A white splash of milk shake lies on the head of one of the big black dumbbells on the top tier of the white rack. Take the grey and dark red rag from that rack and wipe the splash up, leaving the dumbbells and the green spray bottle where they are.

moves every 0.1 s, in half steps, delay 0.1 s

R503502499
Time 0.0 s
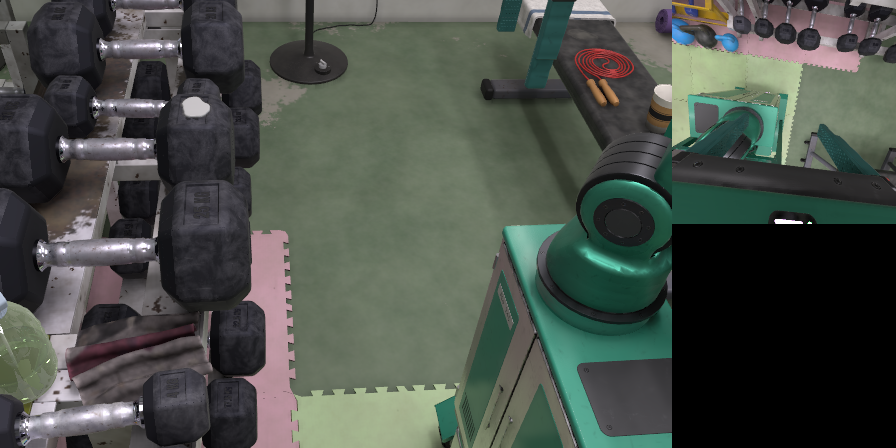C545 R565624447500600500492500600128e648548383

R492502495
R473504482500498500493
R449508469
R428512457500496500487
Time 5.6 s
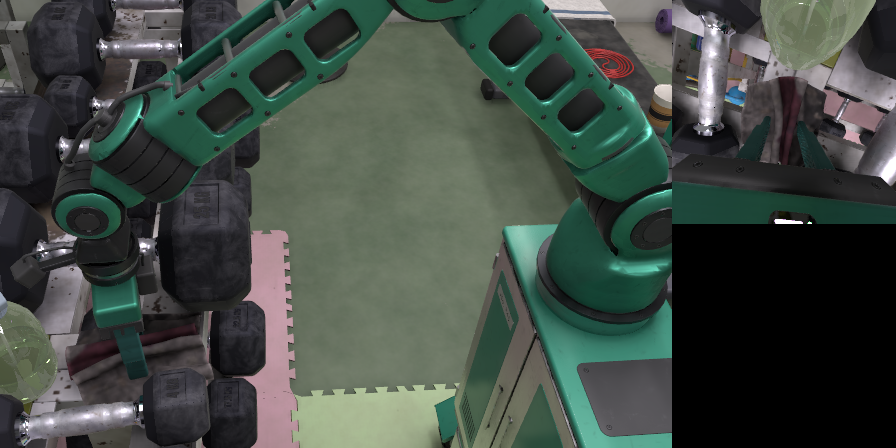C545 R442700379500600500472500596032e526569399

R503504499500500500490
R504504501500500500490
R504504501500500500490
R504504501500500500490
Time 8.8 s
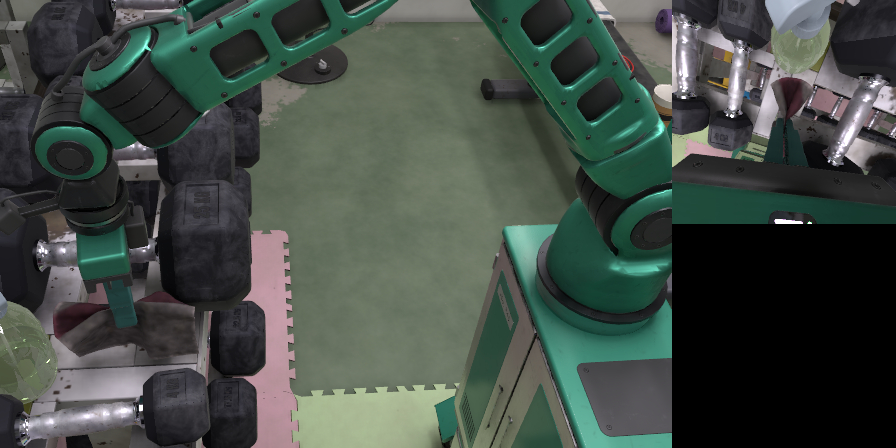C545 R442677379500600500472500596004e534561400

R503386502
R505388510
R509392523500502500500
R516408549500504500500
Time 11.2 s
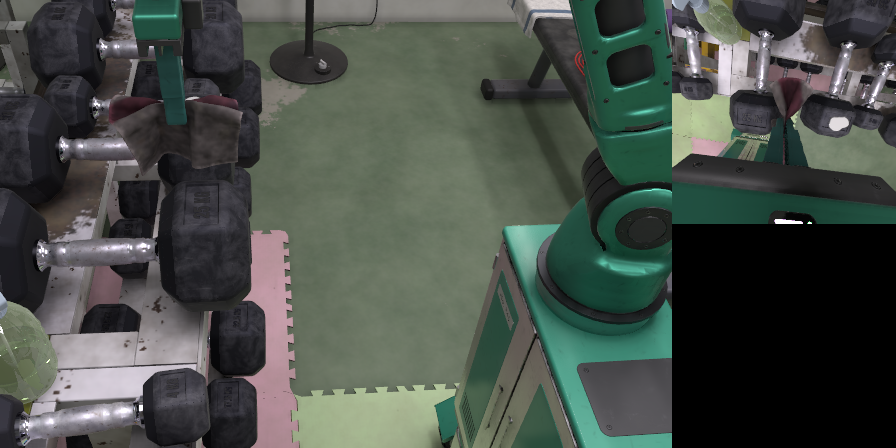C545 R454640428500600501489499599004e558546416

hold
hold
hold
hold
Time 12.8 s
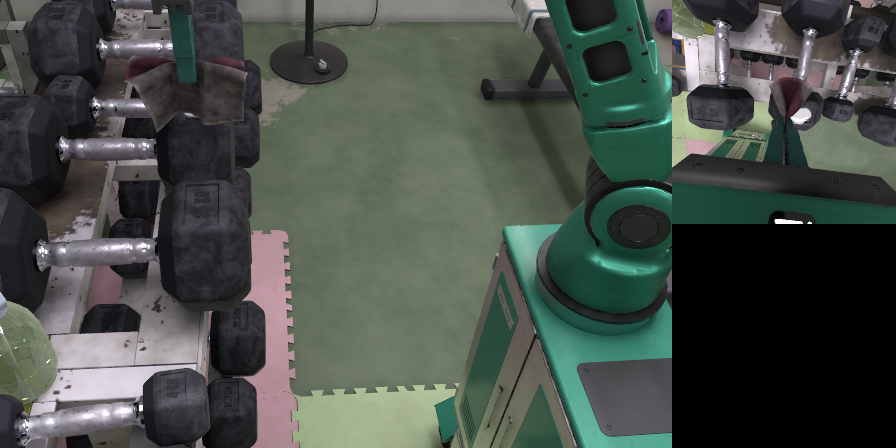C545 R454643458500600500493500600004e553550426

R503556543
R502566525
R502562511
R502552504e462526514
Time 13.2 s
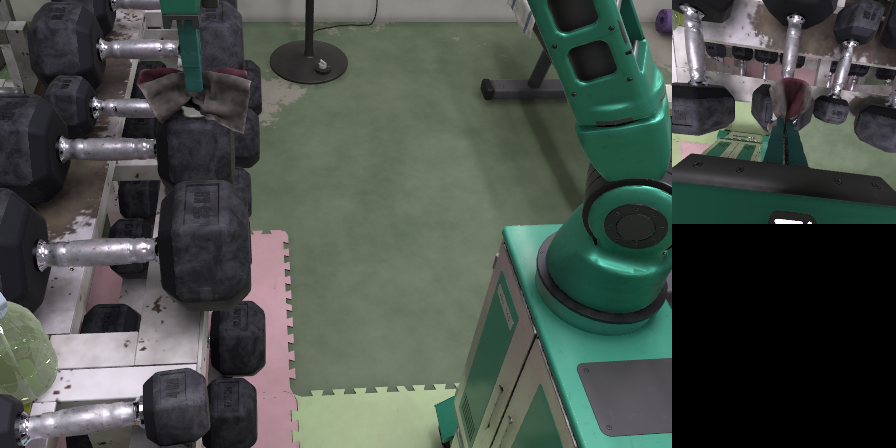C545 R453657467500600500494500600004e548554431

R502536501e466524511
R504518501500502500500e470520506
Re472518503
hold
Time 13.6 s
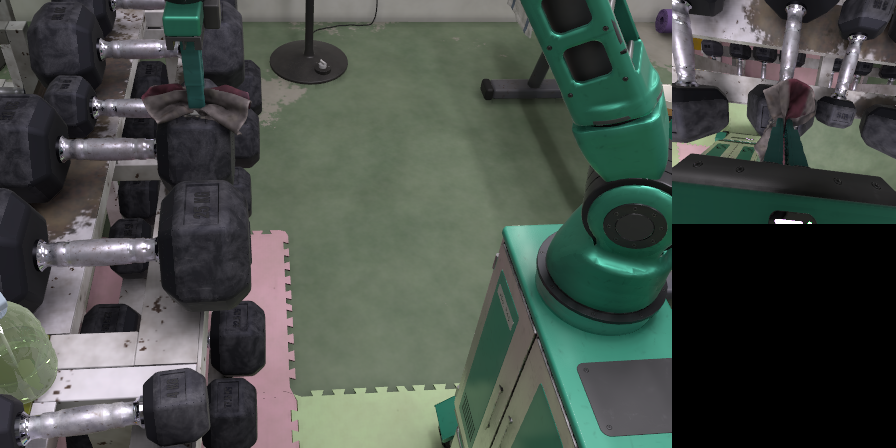C545 R454661467500600500494500600004e547554432

hold
hold
R509502487
R516504475
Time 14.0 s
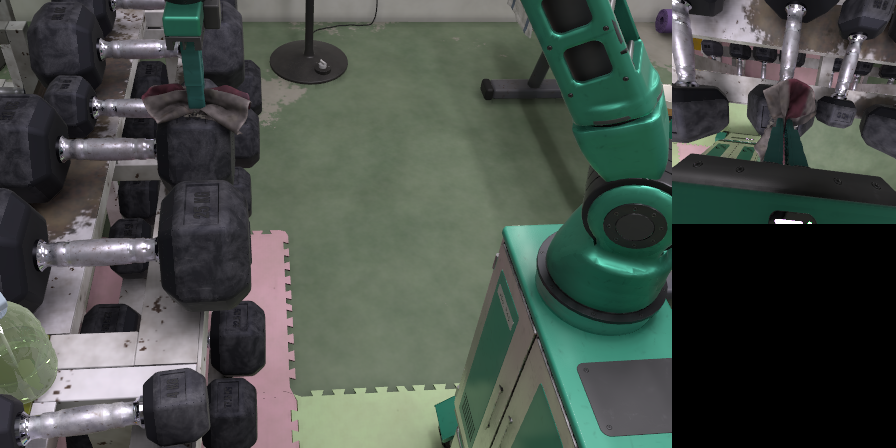C545 R454661466500600500494500600004e547554432

R522504467
R524506475
R520508499
R514508530
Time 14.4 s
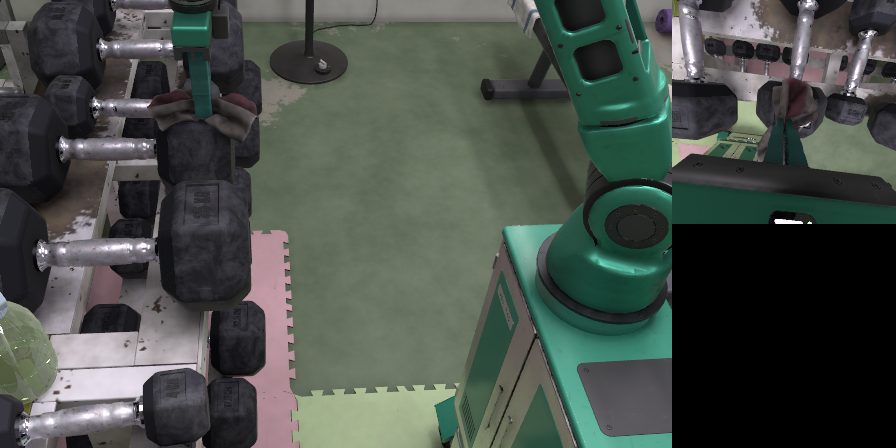C545 R457662461499600500494500600004e550552430

R506508549
R499510557
R482510546
R468510531
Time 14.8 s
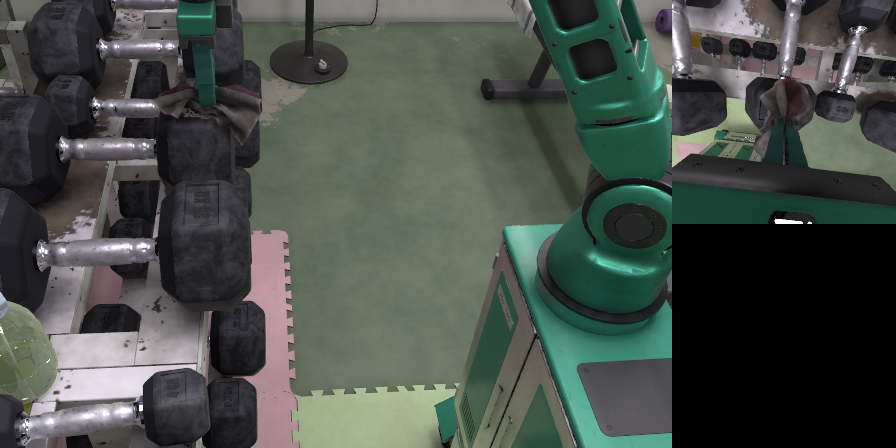C545 R456662470500600499494501600004e548554434

R454510513
R453510495
R463510476
R480510458
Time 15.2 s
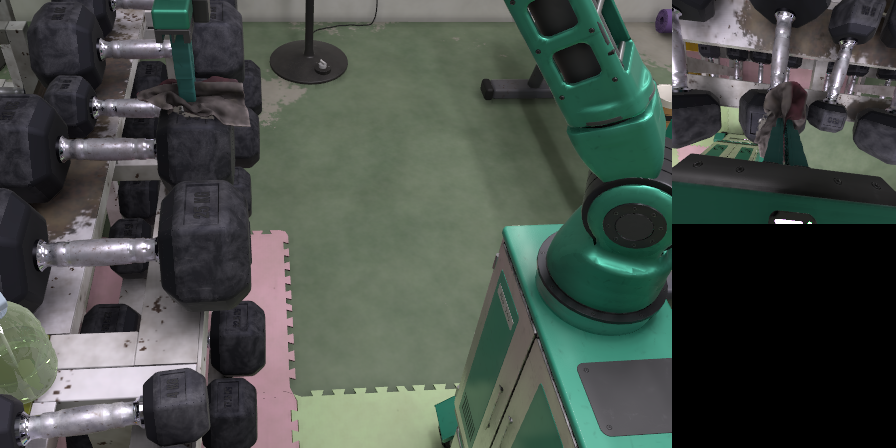C545 R448662471501600500495500600004e543558435

R492510447
R503508445
R515506448
R530506455
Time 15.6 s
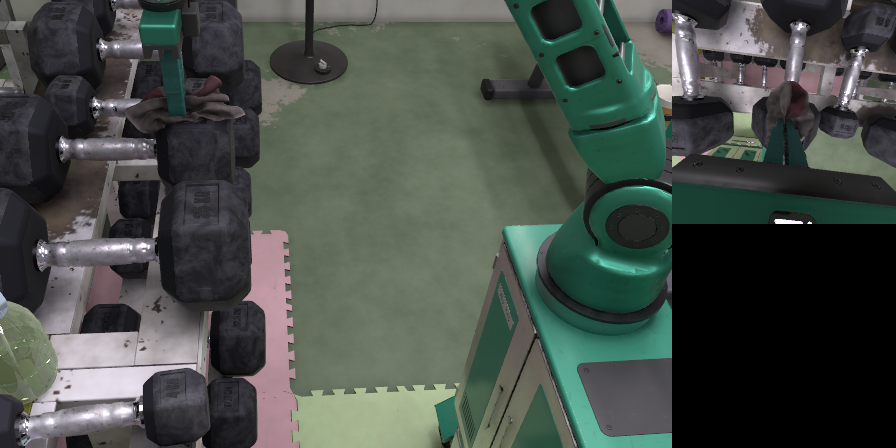C545 R448662460500600500494500600004e543556430

R544508476
R552508493
R550508516
R540508533
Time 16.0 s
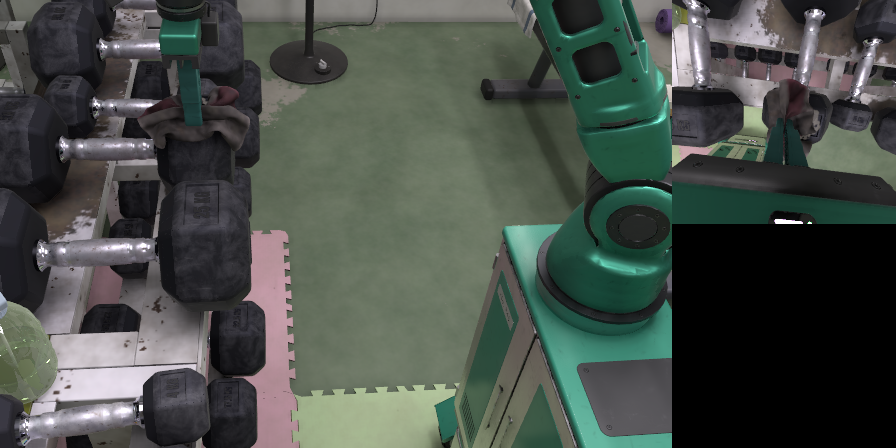C545 R456662457499600500494500600004e550552428

R525506550
R510506557
R498506558
R488506554
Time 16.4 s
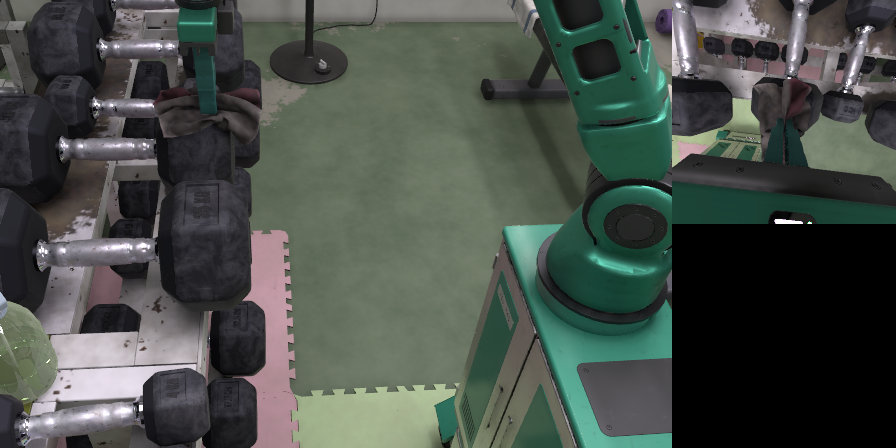C545 R458662466500600499494501600004e550552431

R472506539
R458508520
R452506500
R454508482
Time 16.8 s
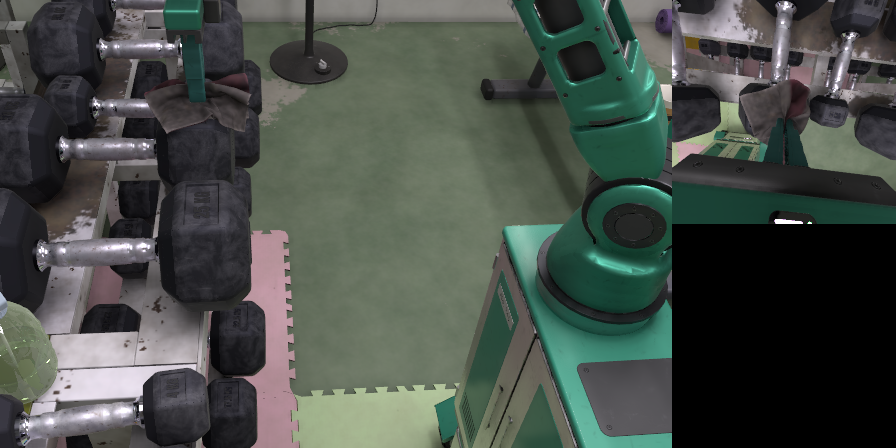C545 R451662472501600499494501600004e543558435

R471508464
R487506451
R500506442
R507506445
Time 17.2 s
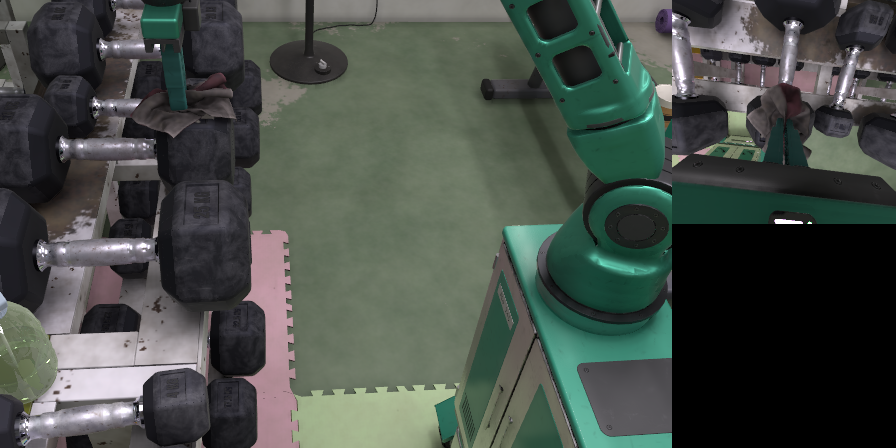C545 R447662465500600500495500600004e541558433

R523506453
R538508468
R552508486
R553508503
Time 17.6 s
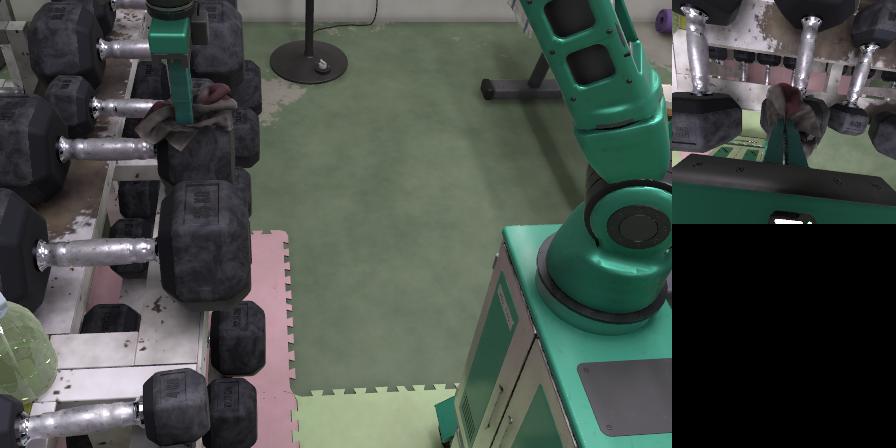C545 R451662457499600500494500600004e546554429

R544506524
R529506543
R516508556
R505506558501500498500
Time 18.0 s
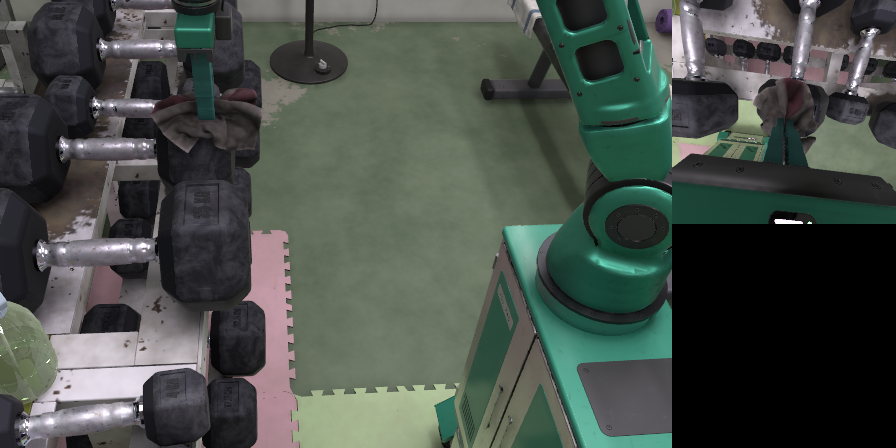C545 R458662463500600499494501600004e551552430

R491506554
R478506548
R464506529
R455508511
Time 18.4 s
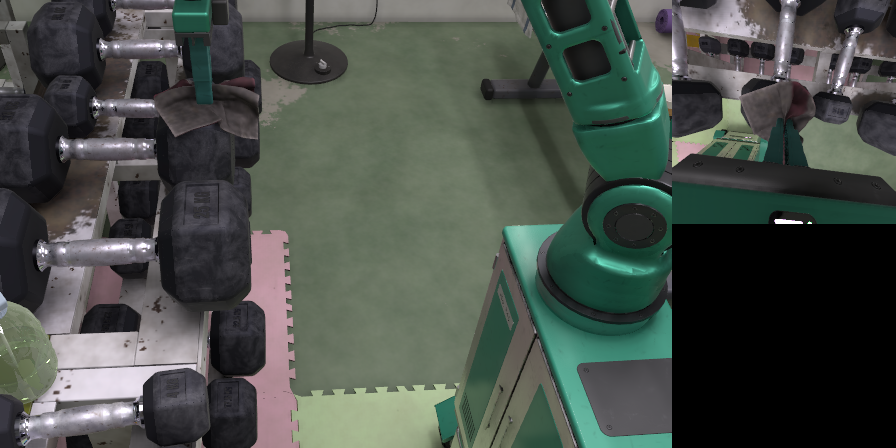C545 R455662471501600500494501600004e547554433

R456506488
R463506469
R480506454
R495506449
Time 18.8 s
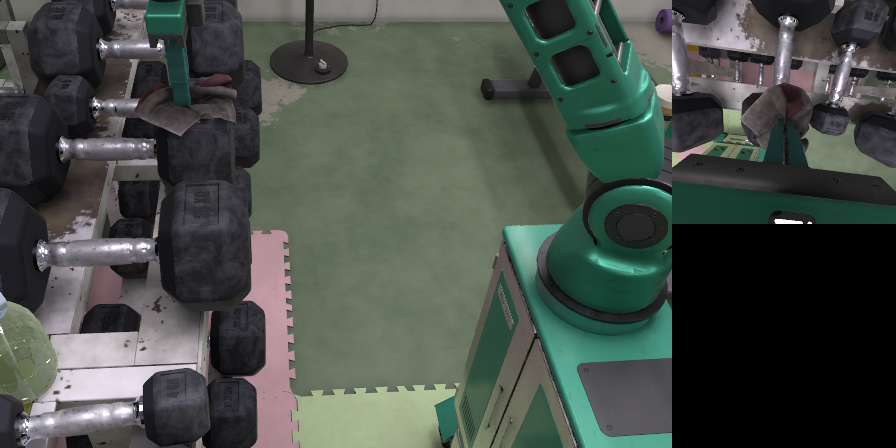C545 R447662468501600500494500600004e541558434

R504506443
R509506446
R522506455
R537508472
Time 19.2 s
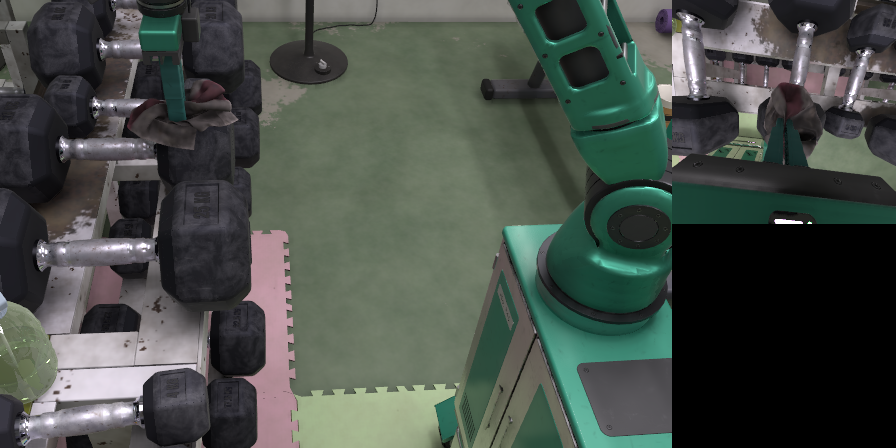C545 R448662458500600501494499600004e543556429

R540508493
R535506516
R524506533
R511508541
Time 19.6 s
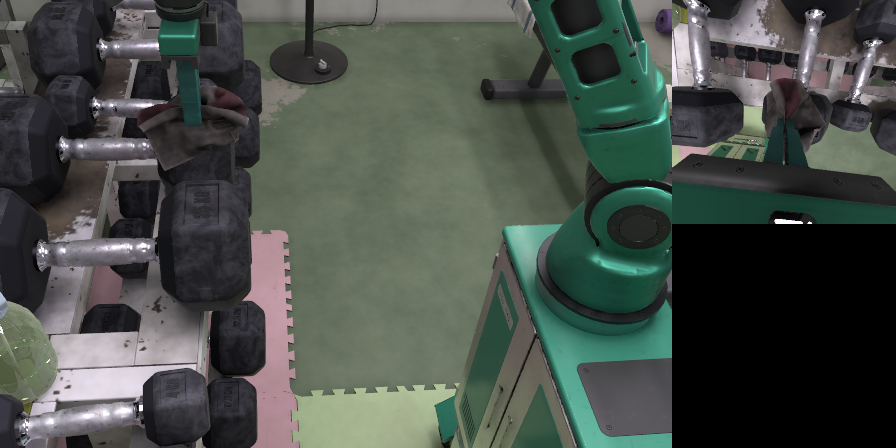C545 R454662458499600500494500600004e548553428

R503506543
R502504544
R503494540
R503478528
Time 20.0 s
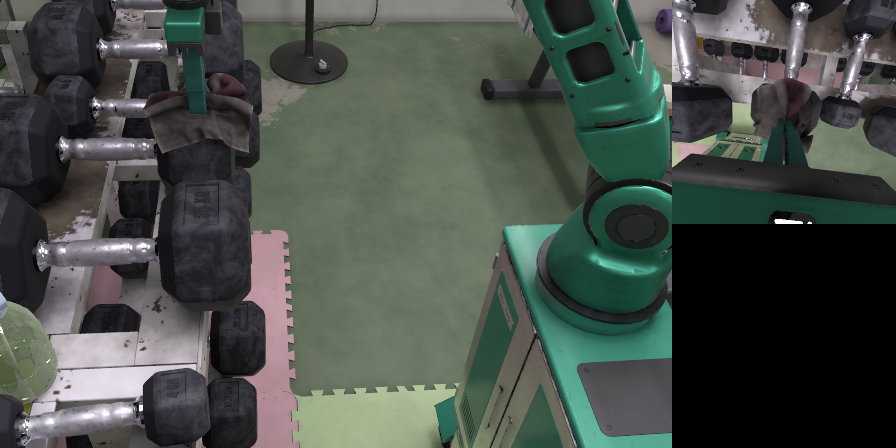C545 R454662465500600500494500600004e547554431

R502444508
R502420487
R498420451
R497438421
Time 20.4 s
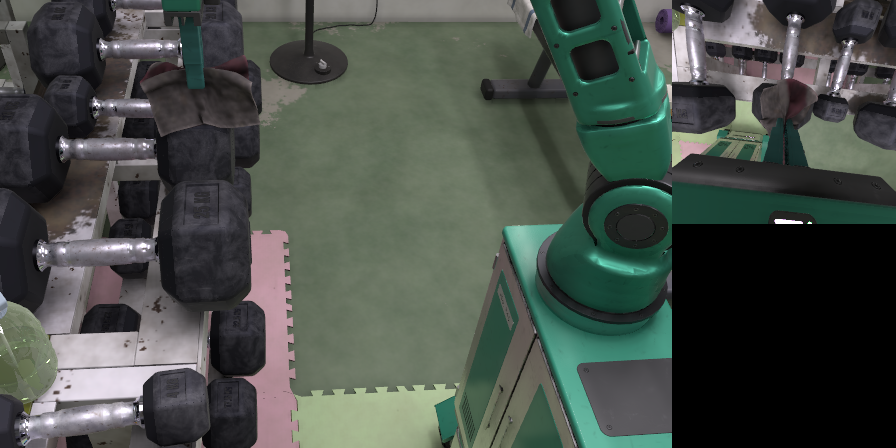C545 R454648463500600500494500600004e551551429

R492462399
R490476391
R491486394
R493488405
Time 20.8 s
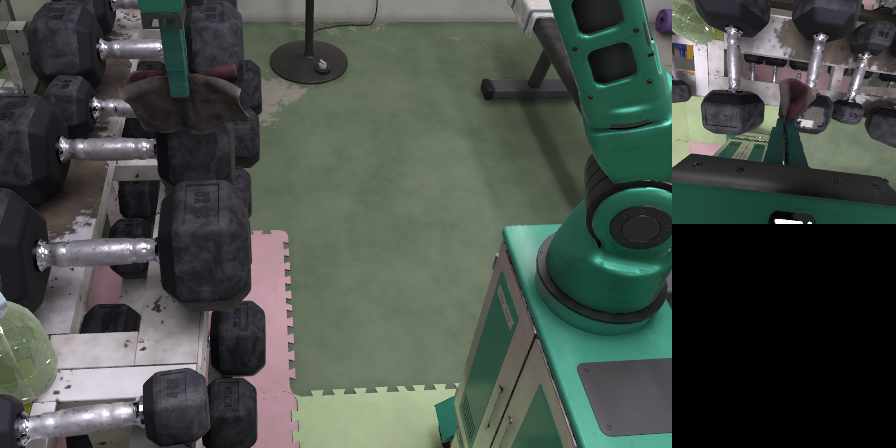C545 R452642444500600500494500600004e553549423

R495492427
R498494448
R499496476
hold
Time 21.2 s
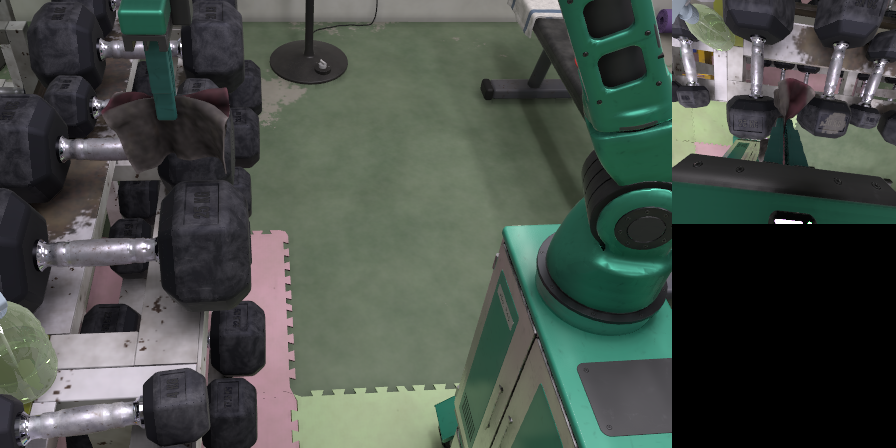C545 R451640430500600500494500600004e554548418

hold
hold
hold
hold
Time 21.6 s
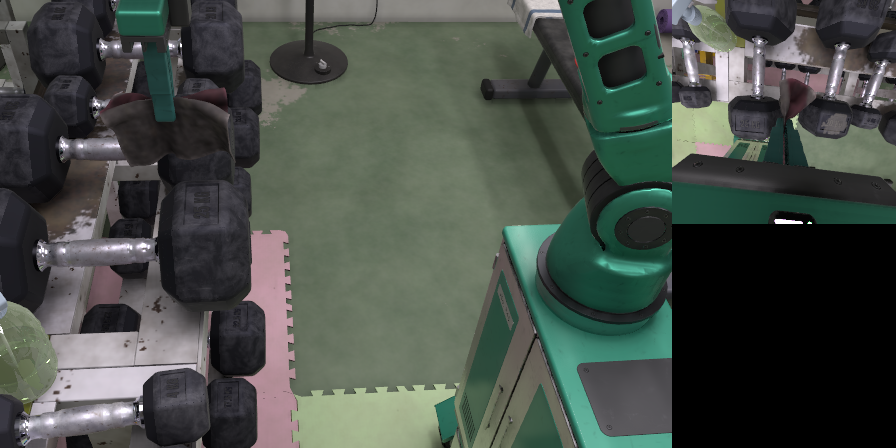C545 R451640430500600500494500600004e554548417

hold
hold
hold
hold
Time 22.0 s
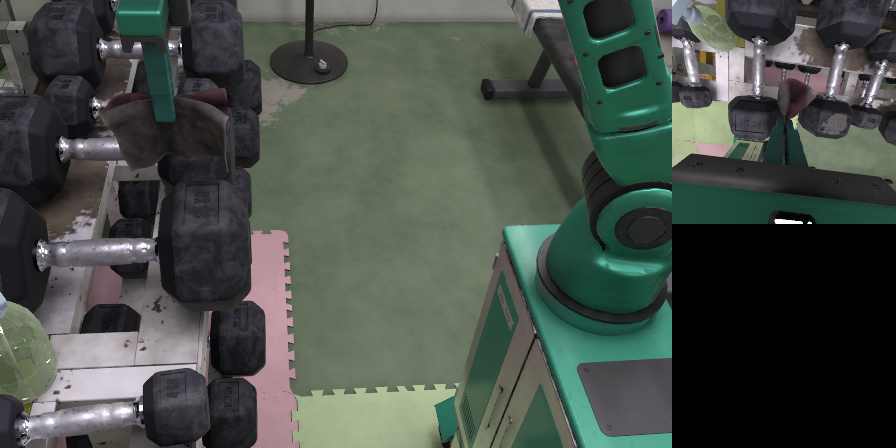C545 R451640430500600500494500600004e554548418

hold
hold
hold
hold
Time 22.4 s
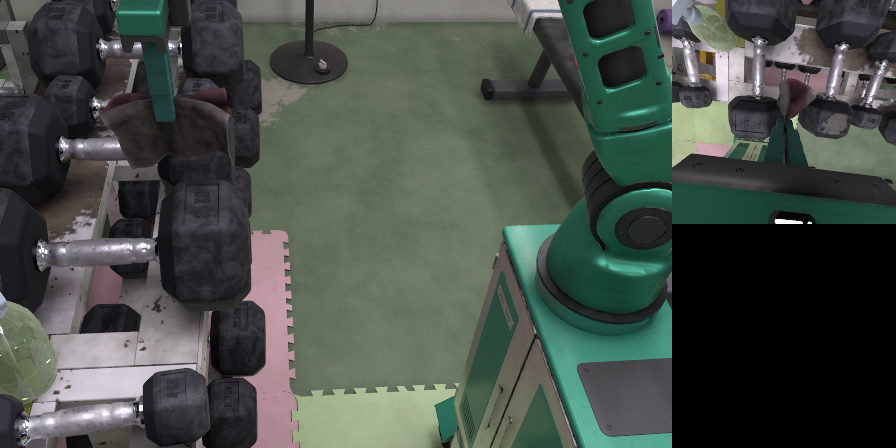C545 R451640430500600500494500600004e554548418

hold
hold
hold
hold
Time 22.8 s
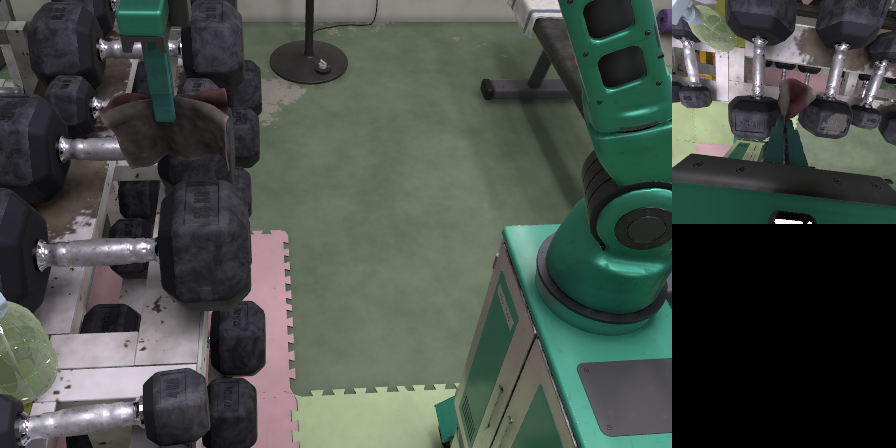C545 R451640430500600500494500600004e554548418

hold
R501500479500498500500
R497500457500496500500
R490500431500492500500
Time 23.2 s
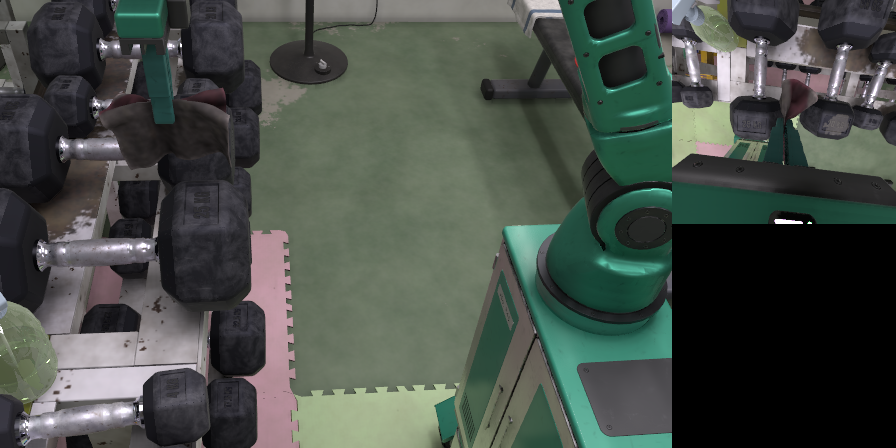C545 R450640425500600500493500600004e554548416

R487502417500490500500
R488502401500488500500
R486500397499488502500
R485500395499488502500
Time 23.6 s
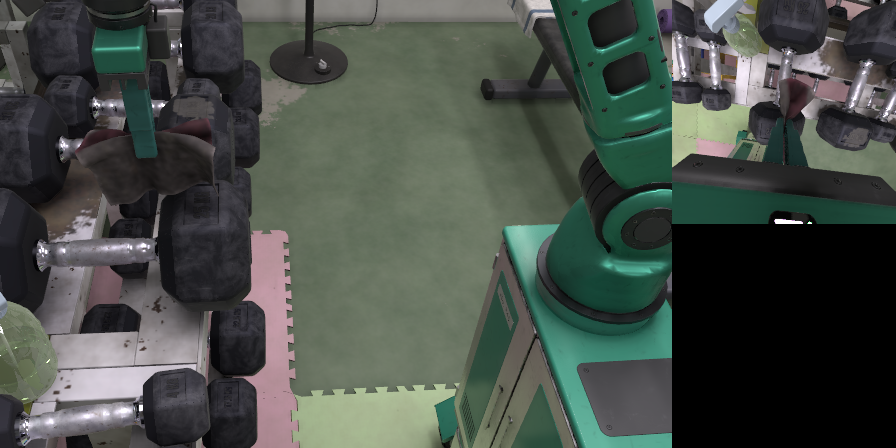C545 R447640409500600500486500599004e552549412

R486504397500488500500
R485514395500486500500
R486532405500488500500
R488558423499490502500
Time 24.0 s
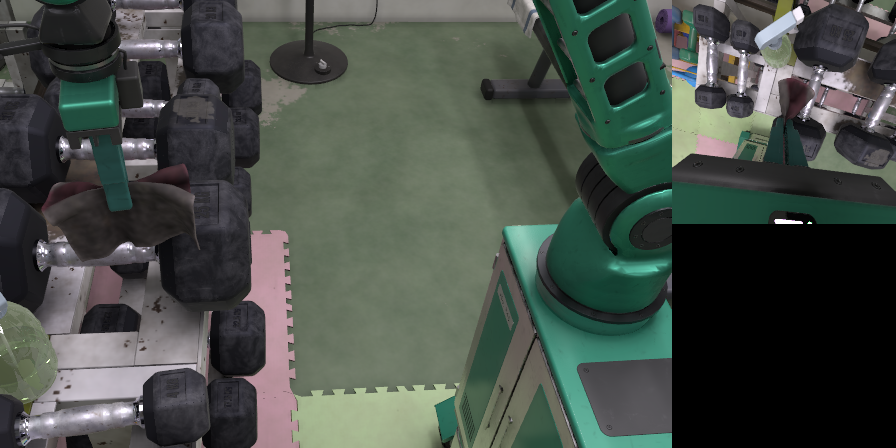C545 R443643385500600500476500597004e546553402

R493580445499492502500
R497594472
R499602490e440544501
R501606503
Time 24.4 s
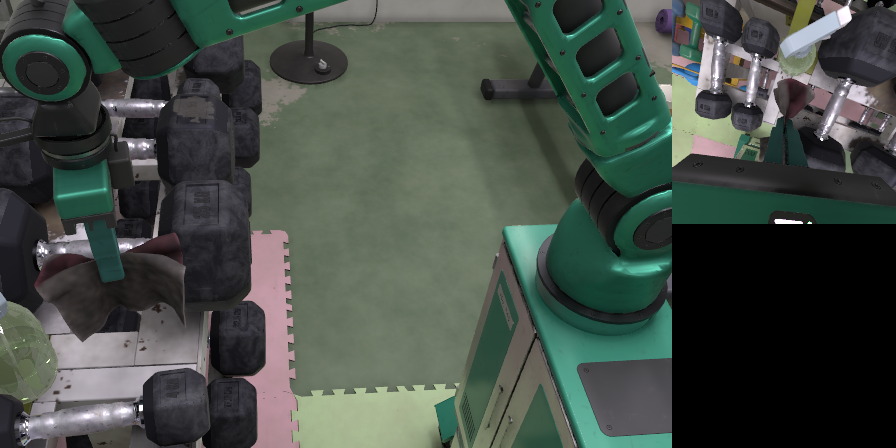C545 R442659377500600500472500596004e542556399

R501608506
R503606507
R502602508
R501594506
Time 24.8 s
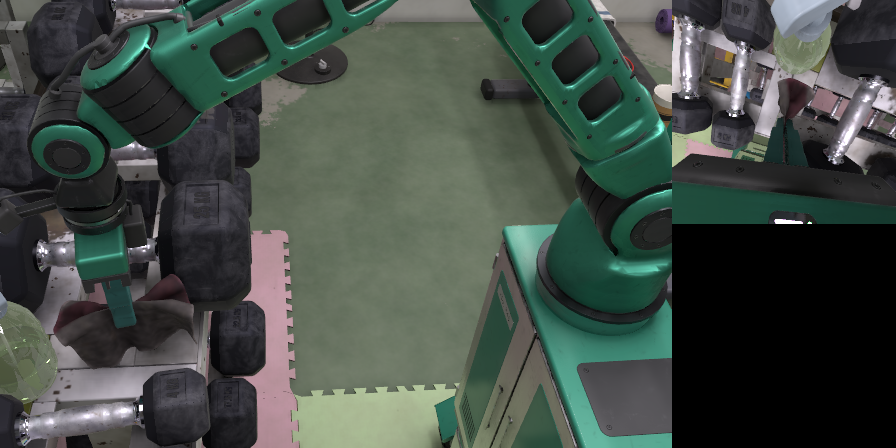C545 R442682378500600500472500596004e534561400

R501576503
R502558501
R502542501500500500500
R502520501
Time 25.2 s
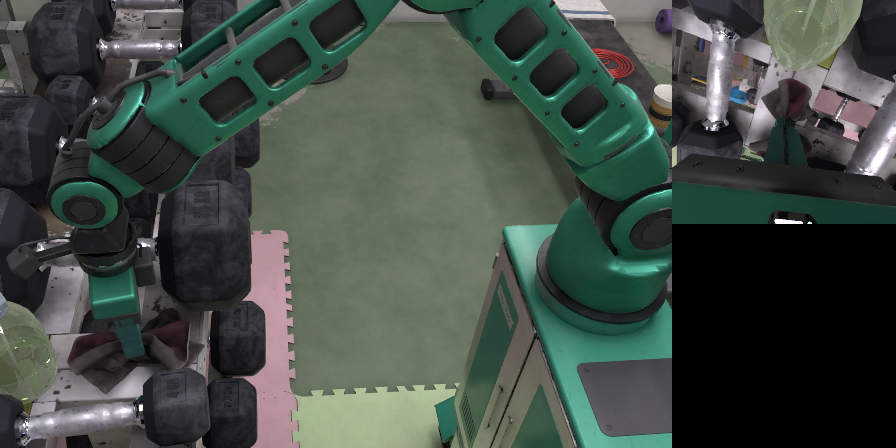C545 R442697379500600500472500596004e527567400

hold
hold
hold
hold
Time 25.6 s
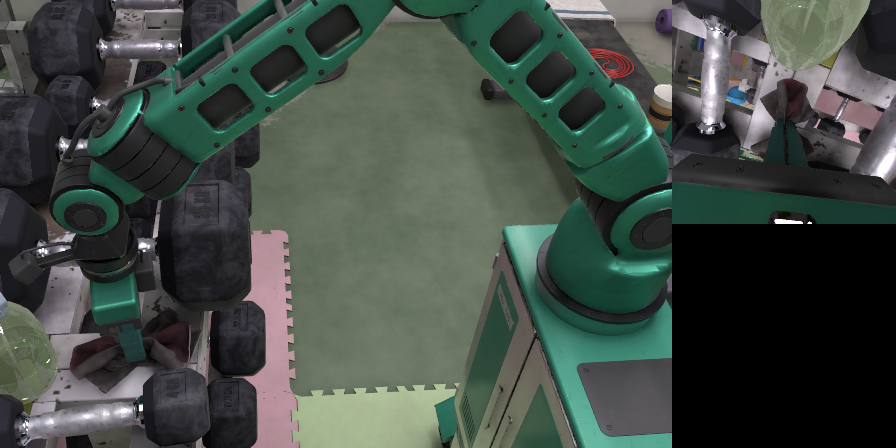C545 R442699379500600500472500596004e526568400

hold
R503500499500500500540
R503500499500500500540
R503500499500500500540
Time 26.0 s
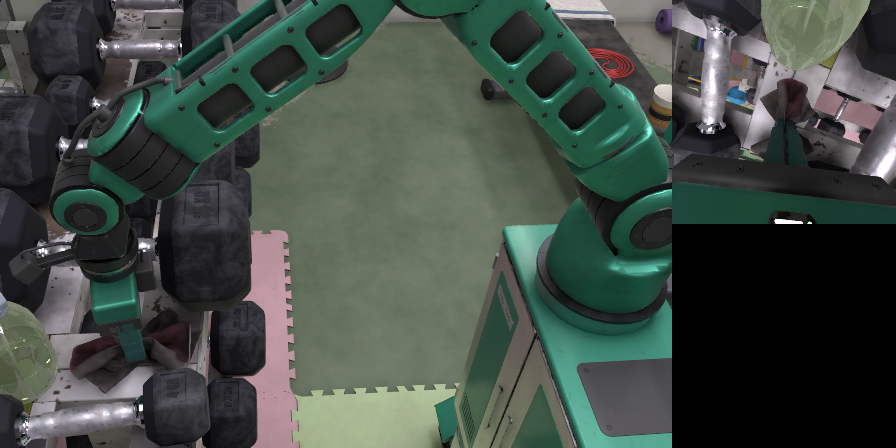C545 R442699379500600500472500596005e526568400

R502502501500500500532
hold
hold
R503498499
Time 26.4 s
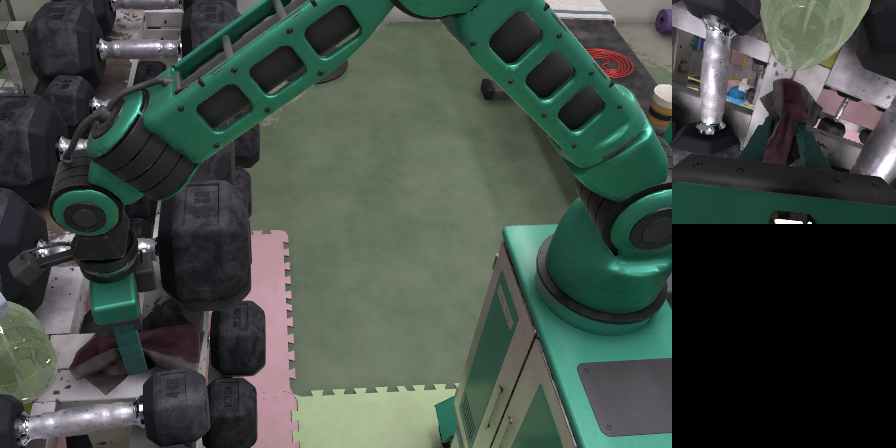C545 R442699379500600500472500596049e526568400

hold
R503500499
hold
hold
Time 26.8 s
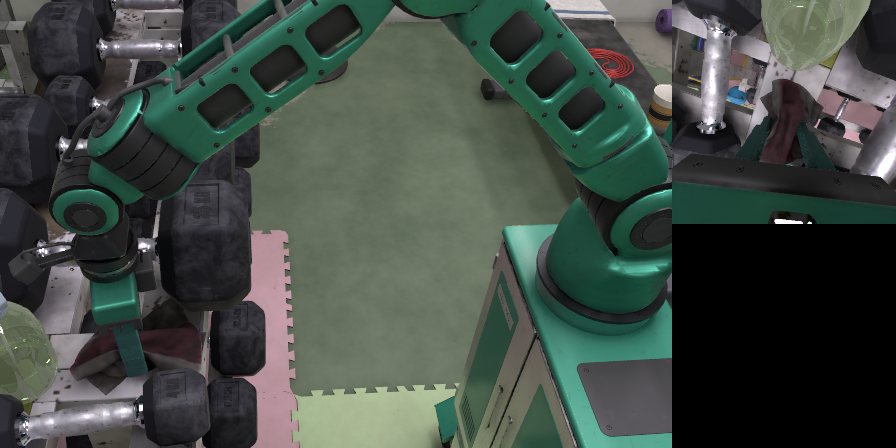C545 R442699379500600500472500596051e526568400

hold
hold
hold
hold
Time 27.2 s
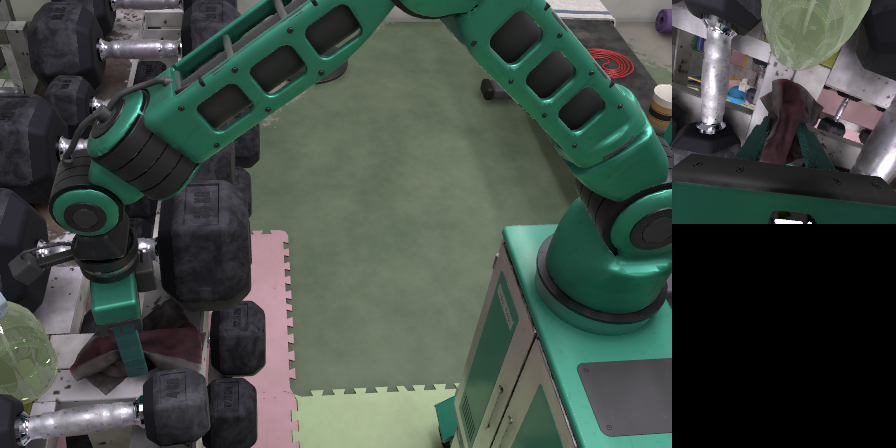C545 R442699379500600500472500596051e526568400

hold
hold
hold
hold
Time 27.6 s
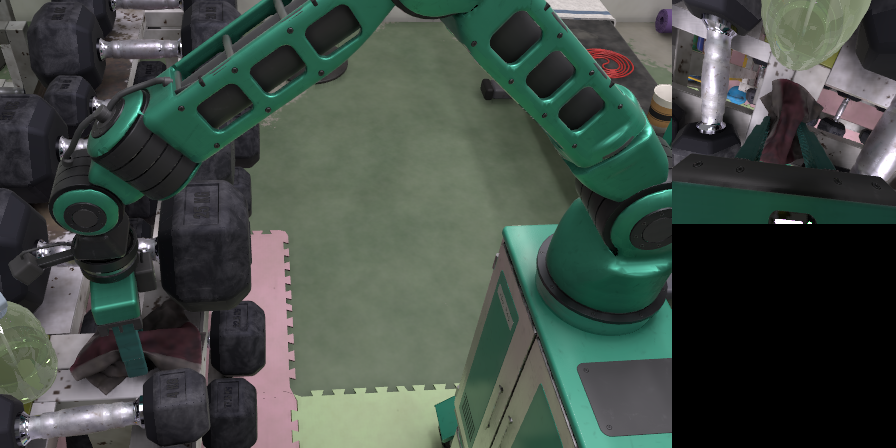C545 R442699379500600500472500596051e526568400

hold
hold
hold
hold
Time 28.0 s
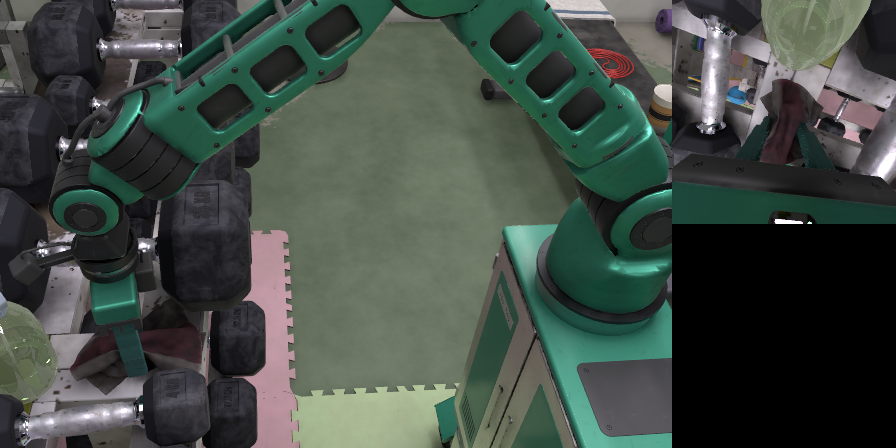C545 R442699379500600500472500596051e526568400

hold
hold
hold
hold
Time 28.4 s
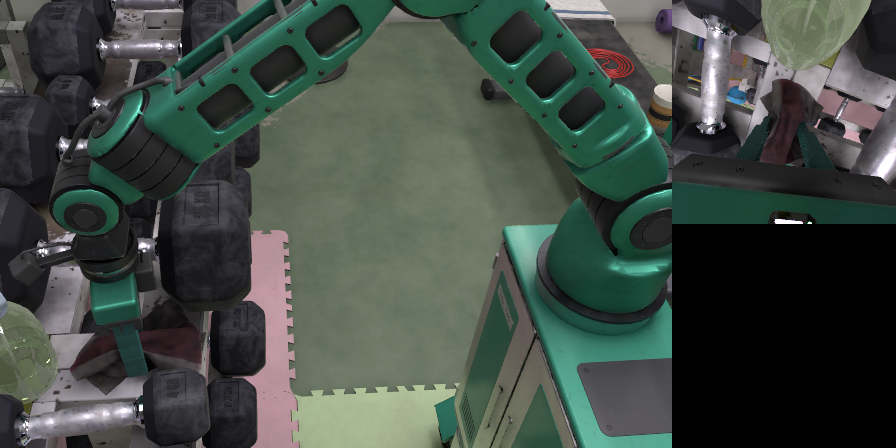C545 R442699379500600500472500596051e526568400

hold
hold
hold
hold
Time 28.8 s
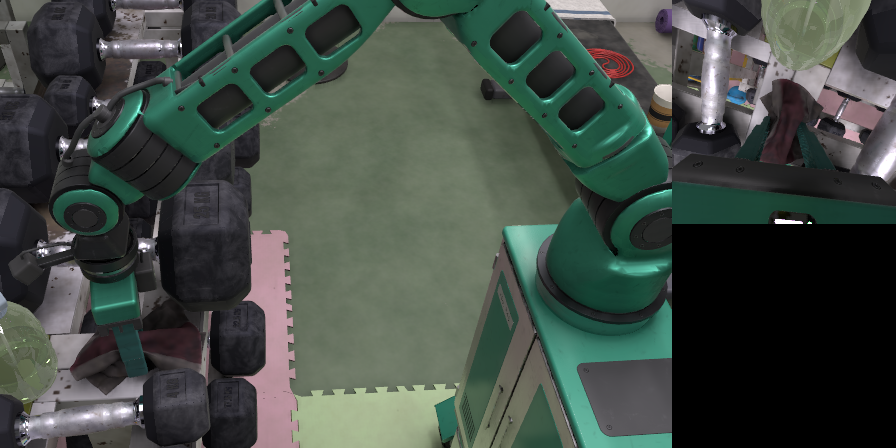C545 R442699379500600500472500596051e526568400

hold
hold
hold
hold
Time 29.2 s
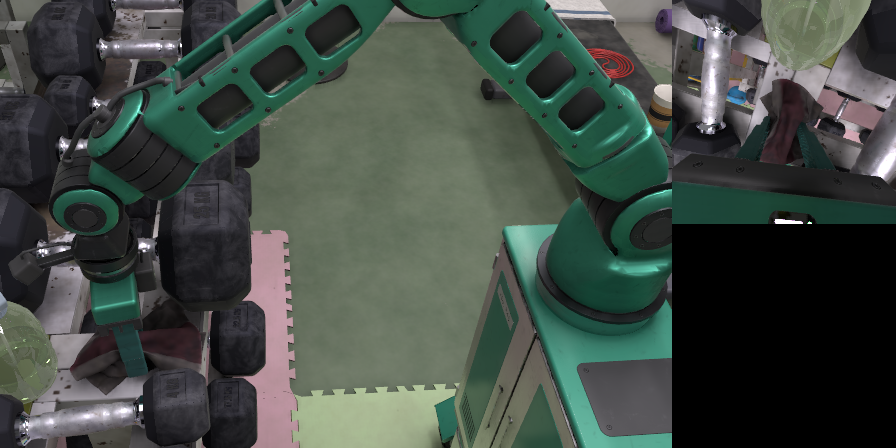C545 R442699379500600500472500596051e526568400

hold
hold
hold
hold
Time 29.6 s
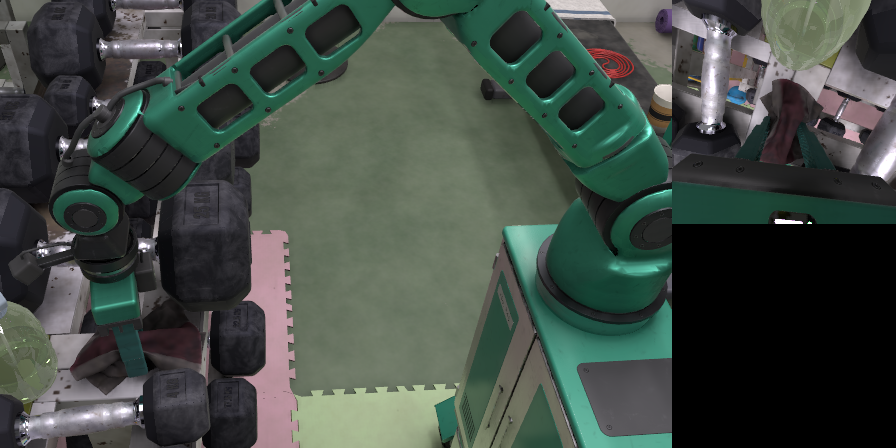C545 R442699379500600500472500596051e526568400

hold
hold
hold
hold
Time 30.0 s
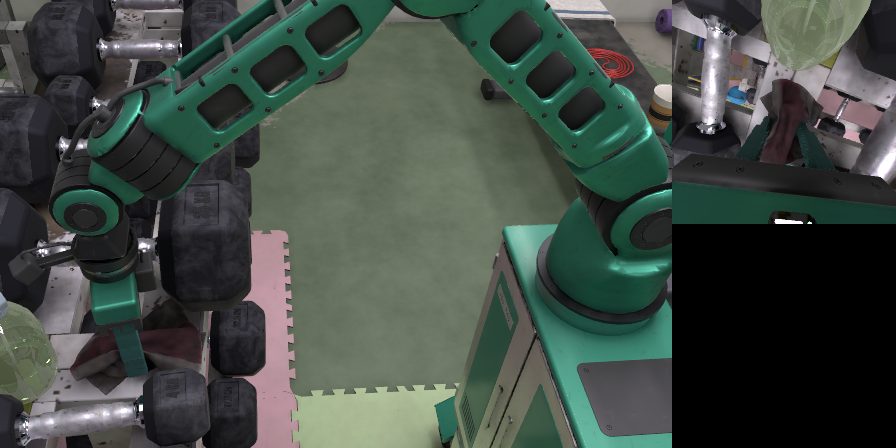C545 R442699379500600500472500596051e526568400

hold
hold
hold
hold
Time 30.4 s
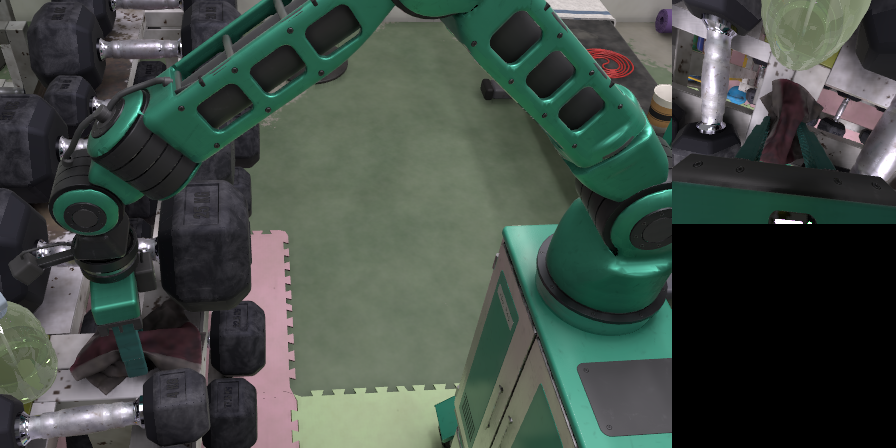C545 R442699379500600500472500596051e526568400

hold
hold
hold
R502496501
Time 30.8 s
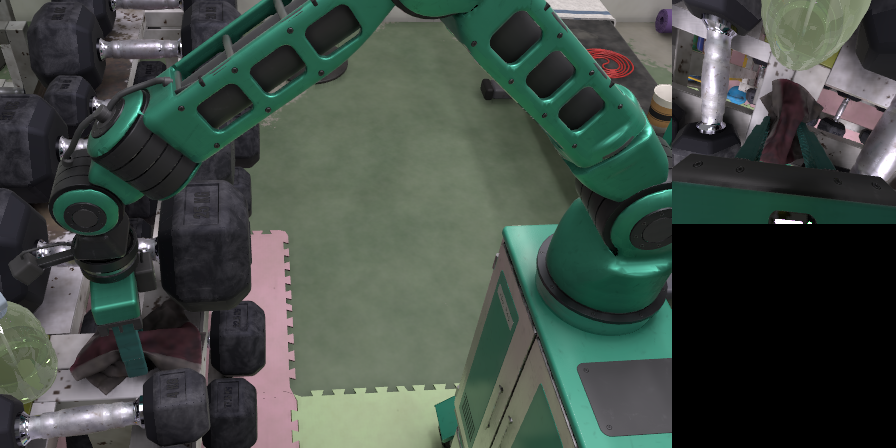C545 R442699379500600500472500596051e526568400

R502478501
R503456499500500500505
R503428499
R503408499500500500511
